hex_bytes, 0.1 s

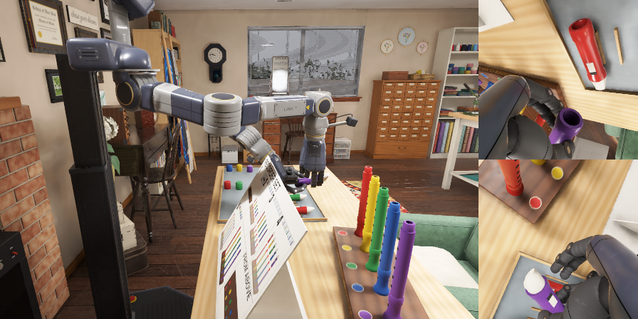R 248 320 892, 13 76 64, -15 65 -74, 47, tips 15 15 124, 24 78 125, 7 77 125, -10 40 66, -21 39 60. L 213 361 935, 97 24 9, 12 -73 67, 22, tips 16 -28 124, 24 -66 125, 6 -65 125, -10 -43 56, -22 -42 51. Base. Camera 496, 0 29 96, 100 1 0

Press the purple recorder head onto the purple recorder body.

7FD7FF8508008008009748008108008007E88008007E8800800800800800800800800800800800800800EF1800800800800800800800800800800800800800800800800800800
